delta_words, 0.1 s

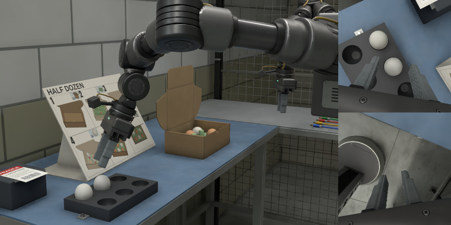R 426 327 1648, -3 100 0, -7 -1 100, 25. L -177 350 1097, -41 90 -14, -33 0 94, 53. Base. Camera 1308, 0 20 98, 100 0 0

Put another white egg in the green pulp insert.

R right 1 down 1 away 1 tipaway 0 L right 1 up 1 away 2 tipaway 0 B500500500
